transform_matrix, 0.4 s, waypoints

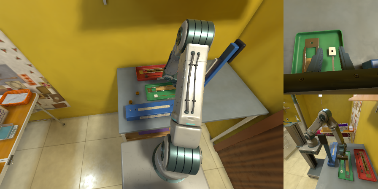R 506 -254 79, 0 -71 -71, -100 0 1, 33. Base. Head -8 54. Camera -4 140 760, 58 -8 -81, -14 -99 0
matrix: 0.007 -1.000 0.000 0.506 -0.708 -0.005 -0.706 -0.254 0.706 0.005 -0.708 0.079; gripper: 0.033
base: 0.000 0.000 0.000
head: -0.141 0.943

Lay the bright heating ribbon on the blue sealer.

matrix: 0.007 -1.000 -0.001 0.504 -0.708 -0.005 -0.706 -0.278 0.706 0.005 -0.708 0.024; gripper: 0.030
